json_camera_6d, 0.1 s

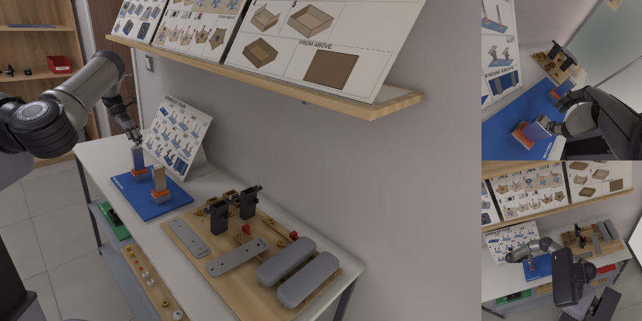R -410 -77 1092, 7 84 54, 67 36 -65, 25, tips 12 20 105, 20 58 105, 5 58 106, -8 36 49. Base. Camera 655, 5 -88 -47
{"arm": {"position": [-0.410, -0.077, 1.092], "rotation": [0.738, -0.412, 0.535, 0.671, 0.360, -0.648], "gripper": 0.025, "thumb": [0.012, 0.020, 0.105], "index": [0.020, 0.058, 0.105], "middle": [0.005, 0.058, 0.106], "ring": [-0.008, 0.036, 0.049]}, "base": [0.000, 0.000, 0.000]}

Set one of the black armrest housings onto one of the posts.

{"arm": {"position": [-0.356, -0.069, 1.068], "rotation": [0.739, -0.397, 0.545, 0.671, 0.360, -0.648], "gripper": 0.051, "thumb": [0.012, 0.007, 0.105], "index": [0.020, 0.071, 0.105], "middle": [0.005, 0.071, 0.106], "ring": [-0.008, 0.034, 0.054]}, "base": [0.000, 0.000, 0.000]}
